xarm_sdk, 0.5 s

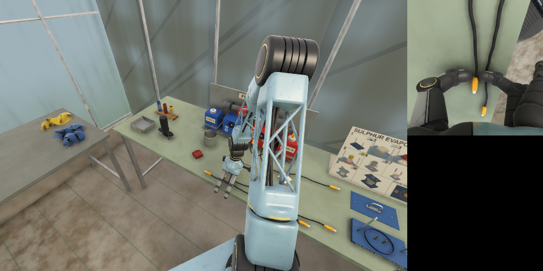R 503 -207 855, -4 6 -100, -56 82 7, 14, tips 0 -19 158, 30 124 157, 0 18 160, -30 121 160. Base. Head -23 41. Camera 18 170 1705, 70 -30 -65, -39 -92 0
arm.set_servo_cartesian([503.4, -206.9, 855.1, 176.0, -0.2, -145.5])
arm.set_gripper_position(81)
arm.move_thumb(0.0, -19.5, 157.8)
arm.move_index(30.3, 124.3, 157.0)
arm.move_middle(0.0, 18.3, 160.0)
arm.move_ring(-30.3, 121.4, 160.0)
base.move(0.0, 0.0, 0.0)
head.move(-23.1, 40.9)

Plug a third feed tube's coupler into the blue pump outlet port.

arm.set_servo_cartesian([503.6, -207.3, 854.5, 176.1, -0.1, -145.5])
arm.set_gripper_position(4)
arm.move_thumb(0.0, -12.8, 157.9)
arm.move_index(30.3, 124.5, 156.8)
arm.move_middle(0.0, 10.3, 160.1)
arm.move_ring(-30.3, 124.3, 157.2)
